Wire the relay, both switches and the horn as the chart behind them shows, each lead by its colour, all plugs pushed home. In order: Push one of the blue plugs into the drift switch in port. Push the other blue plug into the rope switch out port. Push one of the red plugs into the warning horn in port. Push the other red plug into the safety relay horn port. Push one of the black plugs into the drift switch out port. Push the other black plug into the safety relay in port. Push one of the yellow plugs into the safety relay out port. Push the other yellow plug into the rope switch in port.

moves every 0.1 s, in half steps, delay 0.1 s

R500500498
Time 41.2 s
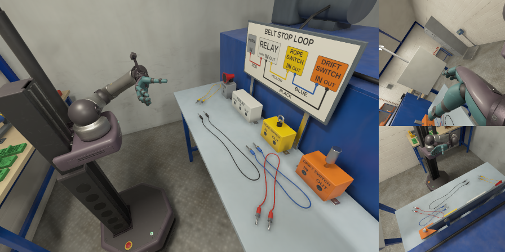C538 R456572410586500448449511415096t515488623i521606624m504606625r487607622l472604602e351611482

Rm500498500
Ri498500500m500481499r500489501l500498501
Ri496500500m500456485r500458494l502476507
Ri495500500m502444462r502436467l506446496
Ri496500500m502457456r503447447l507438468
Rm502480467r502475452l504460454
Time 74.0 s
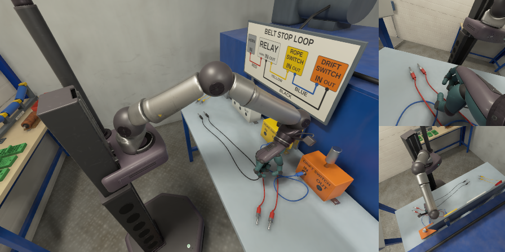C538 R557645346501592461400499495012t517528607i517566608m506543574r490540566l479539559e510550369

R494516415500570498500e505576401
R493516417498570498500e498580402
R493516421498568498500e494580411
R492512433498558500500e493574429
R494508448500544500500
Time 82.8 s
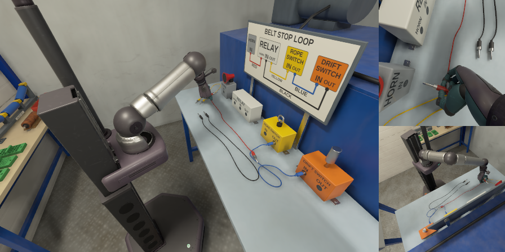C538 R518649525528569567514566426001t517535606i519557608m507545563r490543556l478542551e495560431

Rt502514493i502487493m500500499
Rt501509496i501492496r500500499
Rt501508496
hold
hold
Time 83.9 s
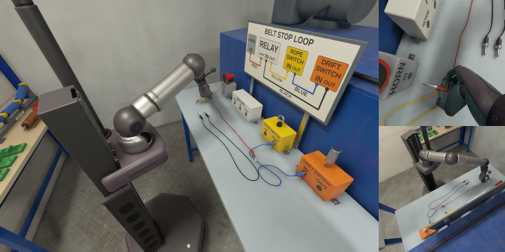C538 R518650528526568569517567428002t517534607i519557608m507545562r490543555l478542550e495561433

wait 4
R518504501499500508500
R536508505497500516500
R549514507494500523500
R549514509496500524500
R534510504497500518500
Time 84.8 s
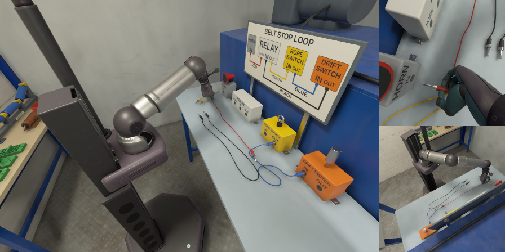C538 R523651529522570568513567427002t517534607i519557608m507545562r490543555l478542550e496566433

R518504501
hold
hold
hold
hold
hold
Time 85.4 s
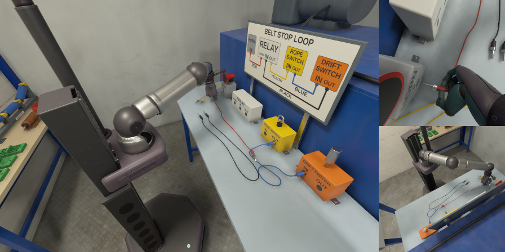C538 R527653530516573567508566426002t517534607i519557608m507545562r490543555l478542550e497571434

hold
R508498500500502500500
R518498501500504500500
R526500505
R526500505500504500500
R520498502
hold
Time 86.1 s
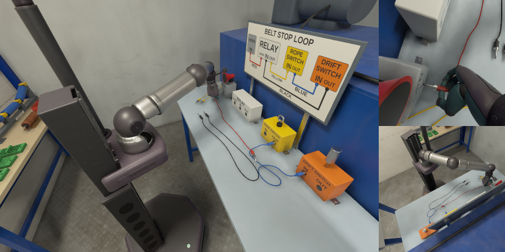C538 R530653531517573566506566425002t516534606i519557608m507545562r490543555l478542550e496574436

R511496498t503511495i502490495m500500501
Rt503512494i502489494
Rt503514493i502487493
Rt502510495i500491495m500500499
Rt503509496i501492496m500500499
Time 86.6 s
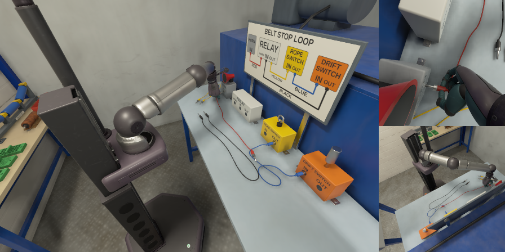C538 R532653531518573566506566425002t516534607i519557608m507545563r490543555l478542550e496575436

Rt503511495i502491495
R496496497t503509496i502492496
hold
hold
Rm500500501
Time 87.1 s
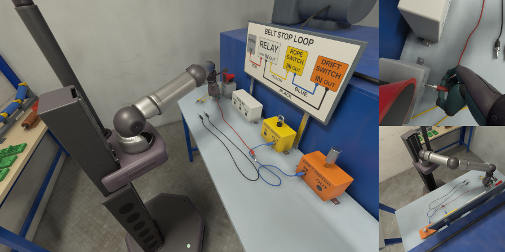C538 R531653531518573566506566425002t517534607i520557608m507545562r490543555l478542550e496574436

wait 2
R510498500t502513494i500489494r500500501
R522498502t502513493i500488493
R532498502
R536498501t503513493
R544492502t504515493i496486490
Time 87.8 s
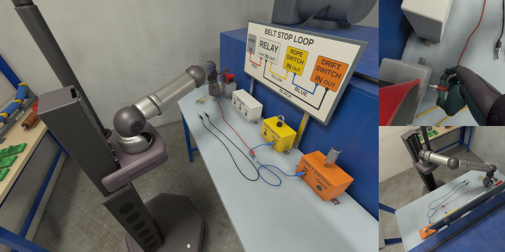C538 R533653532518573566506566425001t516535606i526556609m507545563r490543556l478542551e495576437

R547492501t505517491i494484487
R549494501t506519490i497481486
R545496500t508522487i503480485
R541496498t507523485i504478484
Rt508524484i505477483
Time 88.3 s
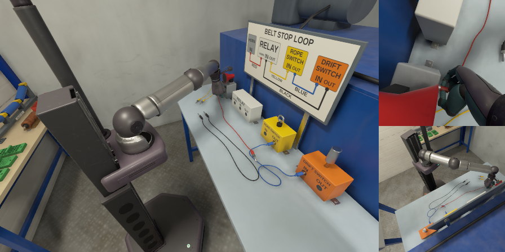C538 R539652534517573566506566425001t513535605i519557608m507545563r490543556l478542551e492581441

hold
hold
hold
R507498495t505513494i503487493
R496498497500500498500t501500500i500499500
R494498497t500497500i500502500
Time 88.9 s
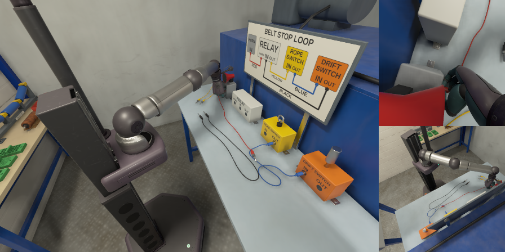C538 R539652534518573566506566425000t512536605i518557608m507545563r490543556l478542551e492582441

Rt501495500i500504499
R496500497t502492501i499508499m500499503r500499502l500499501
R495494495t504492502i499508500m500499507r500500504l501497503
R483480483t504495501i499505501m500498507r500499504l500499504
R469464470500502500500t504500500i500501500m500499507r500497504l500499503
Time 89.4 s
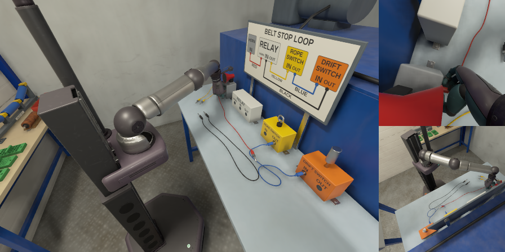C538 R539652534518573566506566425014t514526607i517566608m507544567r490542559l479540553e493580440

R445450465498510502500m500500505r500497504l500499506
R425446466493520505500r500498504
R420452448486534508500r500500502
R434460418480546510500r500500502
R467470382477552512500
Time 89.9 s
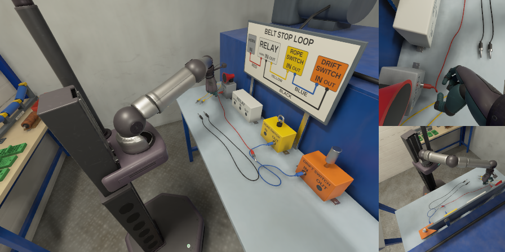C538 R527644527524576560496563422012t517527606i518566607m507544574r490540564l478539559e496568434

R497480355477554512500r500500502
R518486343477552512500r500501501
R527490338480552510500
R529492338480552510500m500500501
R531494337480552510500
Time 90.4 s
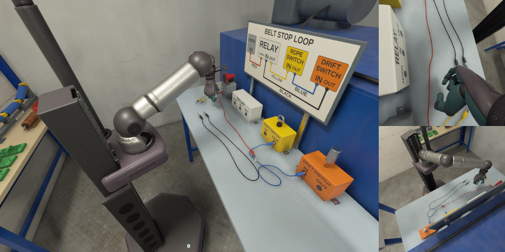C538 R527640498536586537463550422012t517528606i518566607m507544574r490540566l478539559e501557421

R533496337477552512500
R537500338477552512500
R538502340479552512500
R540506343480552510500
R542510343480552510500
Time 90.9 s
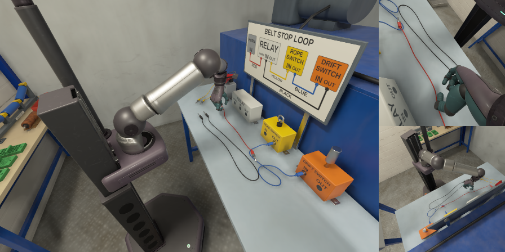C538 R535641465538592511433535435012t517528606i518566607m507544574r490540566l478539559e507551404

R544512343480550510500
R546516344480550510500
R548518344480550510500
R549520347478552510500
R551522349478552510500
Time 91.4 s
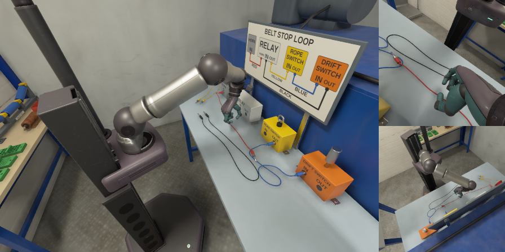C538 R544644433531594486412522458012t517528606i518566607m507544574r490540566l478539559e511551389

R553522349480550510500
R550522355480548510500
R542518376484540509500
R530514404487532506500
R517508440
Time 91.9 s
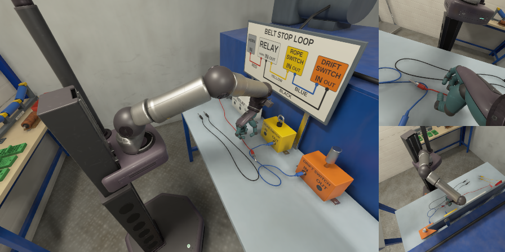C538 R553648403515592465401512487012t517528606i518566607m507544574r490540566l478539559e514557378

R508502471496510501500
hold
hold
hold
hold
hold
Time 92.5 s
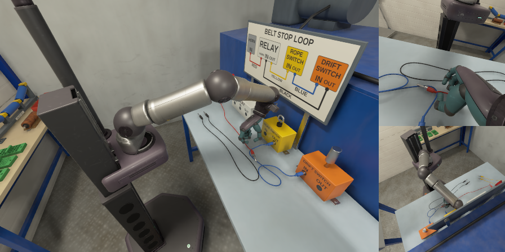C538 R555649398512592462401510493012t517528606i518566607m507544574r490540566l478539559e515560375

R500500502
hold
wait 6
R499516482500498502500
R500534465499498506500
R500546455499498508500
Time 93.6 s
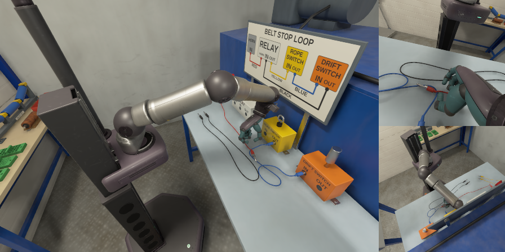C538 R555649398512592462401510493012t517528606i518566607m507544574r490540566l478539559e515560375

R502548460500498508500
R501544474
R499538484
R497526493
R498514498t500501500
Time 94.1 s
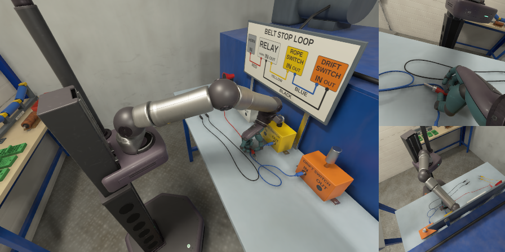C538 R555658391508592462400505492012t517527606i518566607m507544574r490540566l478539559e517566373

hold
hold
R498500500
hold
Ri500495500
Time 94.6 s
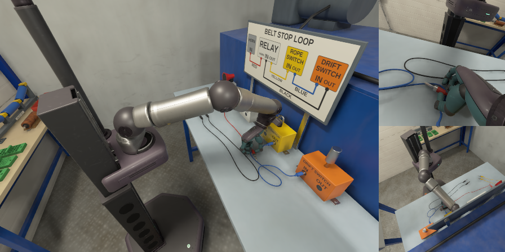C538 R556660391508592462400506492012t518528606i518566607m507544574r490540566l478539559e517567373

hold
hold
Ri501495500
Ri501495500
hold
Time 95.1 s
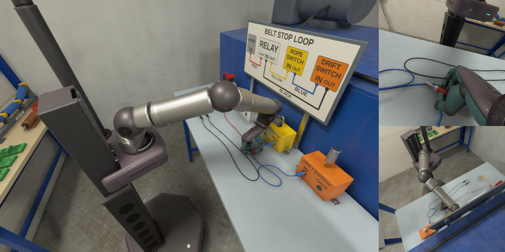C538 R555660391508592462400506492009t518528606i518561608m507544574r490540566l478539559e517567373

Ri500495500
Rt500499500i500495500
R498494500
R498486500i501495500
R498474500t500503499i501498499
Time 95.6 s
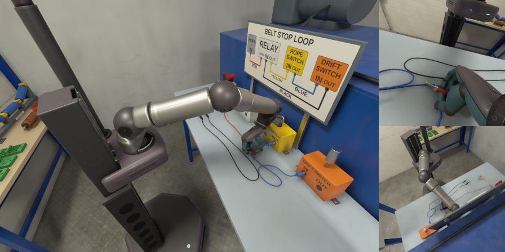C538 R555660391508592462400506492006t518528606i519554608m507544574r490540566l478539559e517567373

R498466500t500505499i501496498m500500498r500500499l501501499
R498458500t501507498i501496497m500500497r500500498l501501498
R498452500t501506497i501494496r500500497
R498456500t500506496i501492495m500500497l500500498
R498470500t500506496m500500497r500500497l500500498
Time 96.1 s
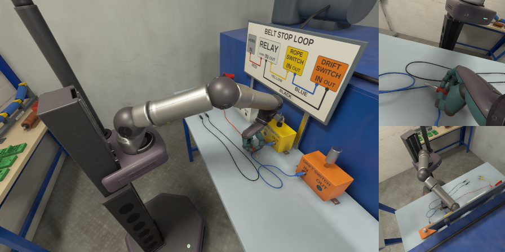C538 R555654391508592462400506492003t518531607i520555609m507544572r490540564l479540558e516563373

Rt500506496i501490494
hold
Rt500507495i502488493m500500498r499501498l500501499
hold
Rt500508494i502487492l500501499
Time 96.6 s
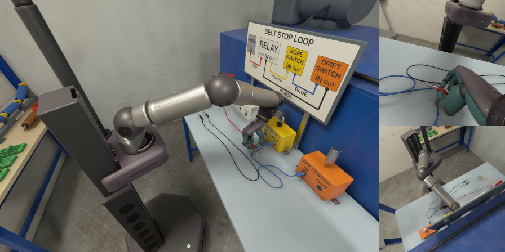C538 R555650391508592462400505492003t518532608i519555610m507544569r490540561l479540555e515561372

hold
Rt501509494i500486490m500500499r500501499l500500499
hold
R498498502t502510493i502485489m500501498r500501498l500500499
R490492519500490498500
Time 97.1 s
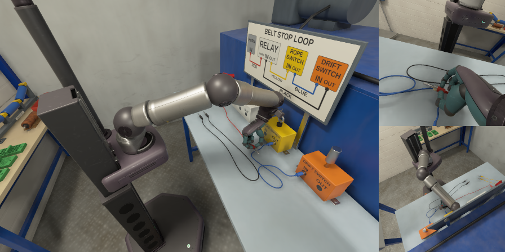C538 R555650391508592462400505492002t518533607i520555610m507544567r490542559l478541554e515561372

R484484542503478496500t501511492i502484488l501500499
R471474576505460495500
R463468601507446493500t500513491i504483488m500500499r500500499l501500499
R457464618507438493500
R454462626508434491500
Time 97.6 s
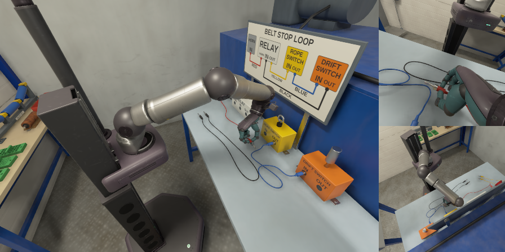C538 R553647401517593466404508475003t519532607i519555610m507545565r490542558l479541553e514556377

R455464628508432491500t500514491i504482487m500500499r500501499l500501499
R455468628510430492500t500515490i504481486
R457476628510430492500
R457484628510432492500
R460492627508432491500
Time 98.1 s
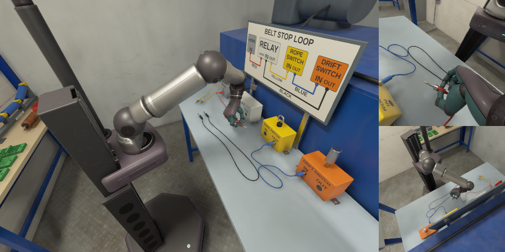C538 R545641427534593484426516434002t519532607i519555610m507545564r490543557l478542552e509548389

R460502627508432491500
R462512627508430491500
R464518627510430492500
R466526628510430492500
R468532626510432492500
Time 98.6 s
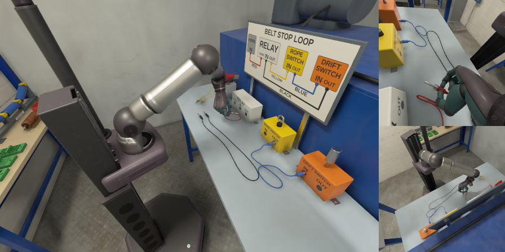C538 R538642454542591507466523409002t519533607i519555610m507545564r490543557l478542552e505547402

R468536624510434492500
R471536621510436492500
R474530603507444493500
R481524580507454495500
R487514548505472497500
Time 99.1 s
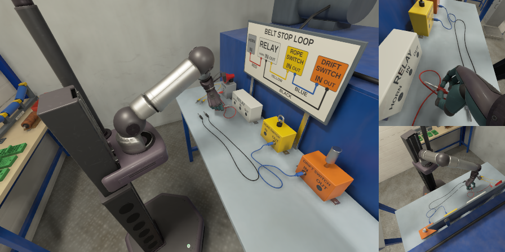C538 R531648480538587531511529405002t519533607i519555610m507545564r490543557l478542552e502552415

hold
hold
hold
hold
hold
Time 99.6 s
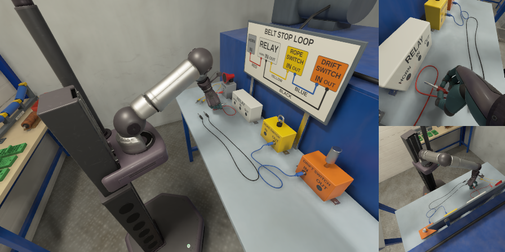C538 R530650487535586537522531408002t519533607i519555610m507545564r490543557l478542552e502553418

hold
R501498496
hold
hold
R501498496
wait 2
R526504501499492508500
R550508503495484515500
R562510506495482517500
R556508505497486516500
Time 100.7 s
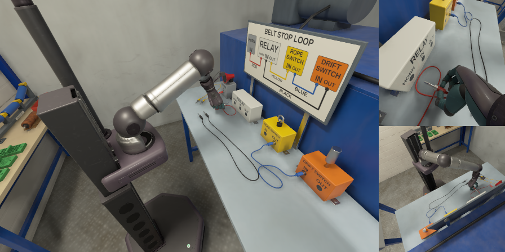C538 R534651487529588537525531408002t519533607i519555610m507545564r490543557l478542552e503554417

R542504506
R534502504499496504500
R529500506
R528498505
R520498502
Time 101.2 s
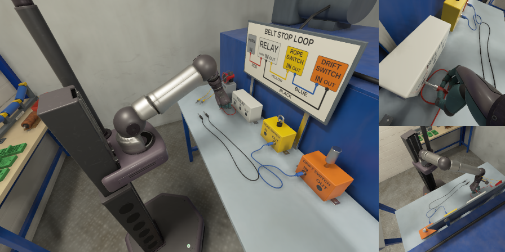C538 R542652489522590537528531409002t519533607i519555610m507545564r490543557l478542552e505559416

R510498500
hold
hold
hold
R510498500t500518488i504479483m500500499r500500499l500500499
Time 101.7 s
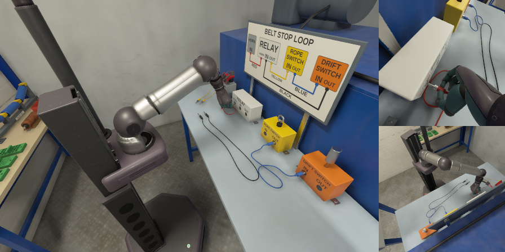C538 R544652489522590537528531409002t518533607i519555610m507545564r490543557l478542552e505560417

R520498502t501522484i506475479
R530496504t501522484i506475478
R534496502t502522484
R540496502
R540496502
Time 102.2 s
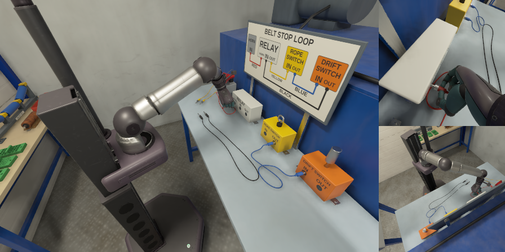C538 R547652490521590537529531409001t516534607i518556610m507545563r490543556l478542551e505562418

R544496502
R548496503t506521484
R544496502
hold
hold
